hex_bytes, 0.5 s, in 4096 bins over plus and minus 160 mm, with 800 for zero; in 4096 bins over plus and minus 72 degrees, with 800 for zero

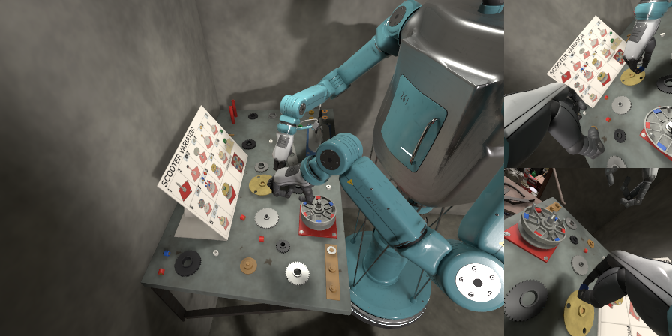R 26 647 656, -12 99 6, -43 0 -90, 2, tips 15 36 124, 15 61 125, 7 45 63. L 38 534 432, 0 100 0, 91 0 -42, 26, tips 16 -18 107, 16 -75 107, 6 -44 74. Base. Camera 757, -8 69 72, 99 12 0

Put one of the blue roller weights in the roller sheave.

C86B256E08388019B1FEA800800800800800800800800800800800800800800800BA6800800800800800800800800800800800800
